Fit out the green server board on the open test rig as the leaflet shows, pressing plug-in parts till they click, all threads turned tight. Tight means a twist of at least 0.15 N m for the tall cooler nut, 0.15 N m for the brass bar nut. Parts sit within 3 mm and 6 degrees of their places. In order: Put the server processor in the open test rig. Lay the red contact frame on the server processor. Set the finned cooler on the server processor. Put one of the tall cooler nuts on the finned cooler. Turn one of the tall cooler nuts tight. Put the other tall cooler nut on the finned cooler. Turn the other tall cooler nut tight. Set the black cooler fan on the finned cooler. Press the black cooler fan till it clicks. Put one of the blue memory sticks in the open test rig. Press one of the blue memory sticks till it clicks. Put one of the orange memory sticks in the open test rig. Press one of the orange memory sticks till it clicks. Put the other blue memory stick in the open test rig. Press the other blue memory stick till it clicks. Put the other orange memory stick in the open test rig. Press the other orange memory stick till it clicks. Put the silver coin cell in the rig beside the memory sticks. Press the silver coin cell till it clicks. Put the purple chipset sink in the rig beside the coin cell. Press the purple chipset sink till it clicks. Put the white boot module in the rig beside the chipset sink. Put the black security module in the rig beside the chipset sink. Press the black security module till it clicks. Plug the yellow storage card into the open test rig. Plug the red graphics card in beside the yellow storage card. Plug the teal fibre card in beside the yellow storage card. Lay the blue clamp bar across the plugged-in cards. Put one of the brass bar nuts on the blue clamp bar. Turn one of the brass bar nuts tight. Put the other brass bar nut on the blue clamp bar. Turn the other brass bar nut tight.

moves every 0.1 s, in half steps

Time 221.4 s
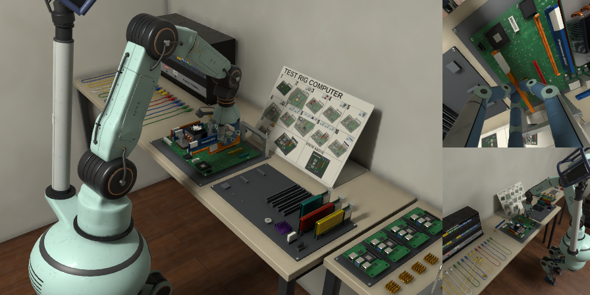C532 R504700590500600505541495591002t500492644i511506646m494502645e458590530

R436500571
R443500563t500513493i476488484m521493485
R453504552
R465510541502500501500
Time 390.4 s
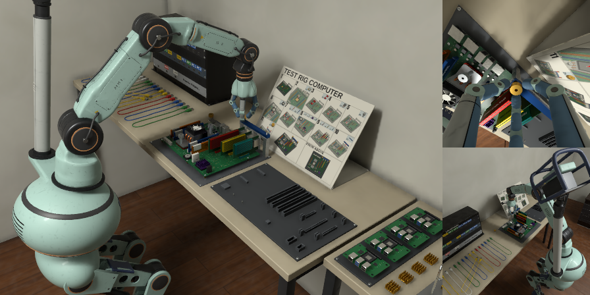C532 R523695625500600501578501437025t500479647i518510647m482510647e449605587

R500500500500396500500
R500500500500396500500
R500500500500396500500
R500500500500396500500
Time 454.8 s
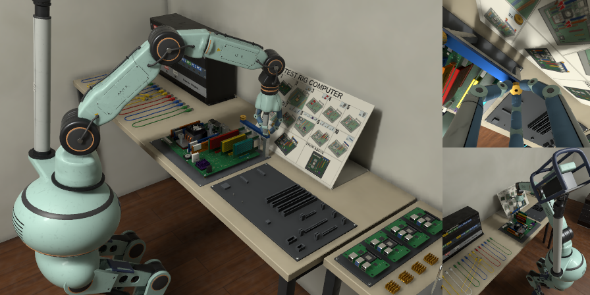C532 R543695598500600500569500428015t500484646i514507646m487508646e461612577

Rt500497500i502502500m498501500
R500500500t500496500i503503500m496501500
R500490500t500487500i511508500m488506500
R500476500t500479500i518512499m480510499
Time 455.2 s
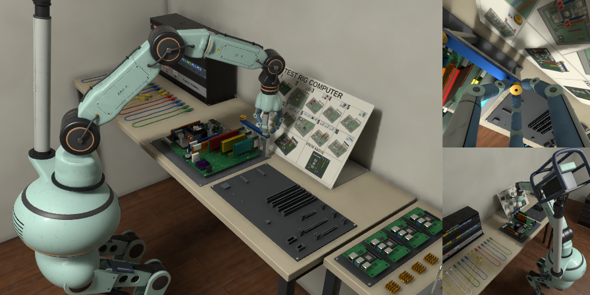C532 R543694598500600500569500427026t500478646i518510647m482511646e461611577

R494460498t500484500i515509500m484509500
R487448495m491505500
R468442487i503502500
R450442479
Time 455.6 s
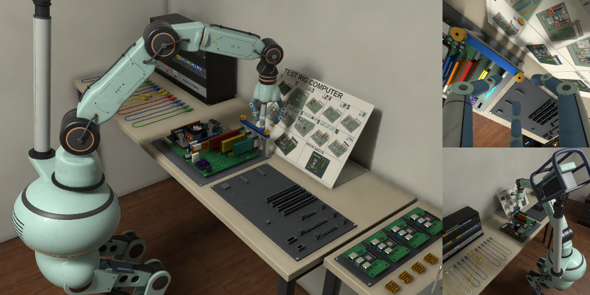C532 R539684596500600500568500427059t500462646i533519647m468519646e456606576

R433444473
R427452471
R430458470
R436462472
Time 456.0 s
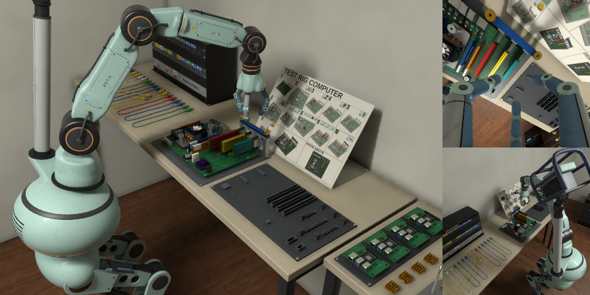C532 R526674591501600501568500427060t500462646i533519646m468519646e441594572

R443466476
R453474482
R463478485
R472484488
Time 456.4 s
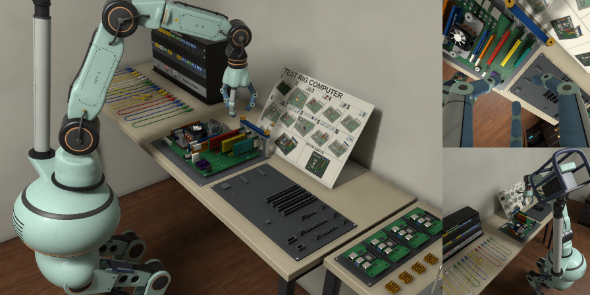C532 R514667586501600501569500427060t500462646i533519646m468519646e430588569

R483490494
R494496498
hold
hold
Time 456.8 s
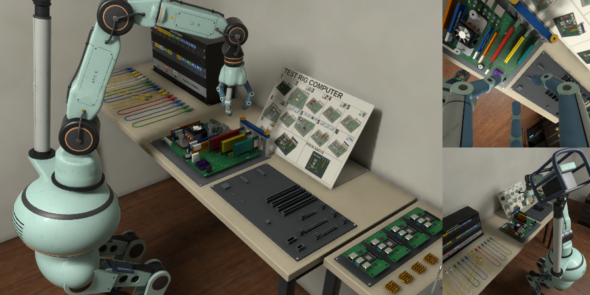C532 R512666585500600500568500427060t500462646i533519646m468519646e428587569

R500500500
hold
hold
hold
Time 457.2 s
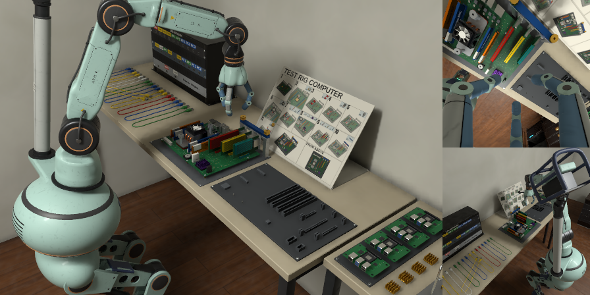C532 R512666585500600500568500427060t500462646i533519646m468519646e428587569

hold
hold
hold
hold
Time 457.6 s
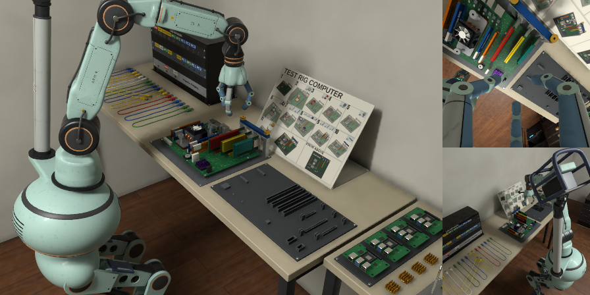C532 R512666585500600500568500427060t500462646i533519646m468519646e428587569

done
